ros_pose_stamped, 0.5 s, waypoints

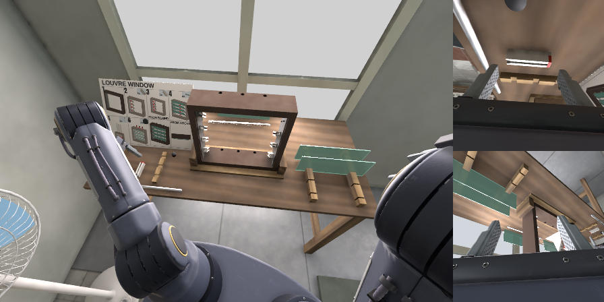R 425 -242 377, 22 38 -90, -87 50 0, 81. L 337 583 50, 17 -53 -83, 96 29 0, 85. Base. Camera 42 31 750, 57 24 -78, 39 -92 0
right_pose: {position: {x: 0.4250, y: -0.2424, z: 0.3775}, orientation: {x: -0.486, y: 0.844, z: 0.114, w: 0.196}}
right_gripper: {position: 0.0812}
left_pose: {position: {x: 0.3366, y: 0.5834, z: 0.0497}, orientation: {x: 0.570, y: 0.768, z: -0.173, w: 0.236}}
left_gripper: {position: 0.0853}
base: {forward: 0.0000, left: 0.0000, turn_left: 0.000}

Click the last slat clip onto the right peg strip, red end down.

right_pose: {position: {x: 0.4251, y: -0.2422, z: 0.3775}, orientation: {x: -0.486, y: 0.844, z: 0.114, w: 0.197}}
left_pose: {position: {x: 0.3392, y: 0.5754, z: 0.0210}, orientation: {x: 0.570, y: 0.768, z: -0.172, w: 0.235}}
base: {forward: 0.0001, left: 0.0000, turn_left: 0.000}
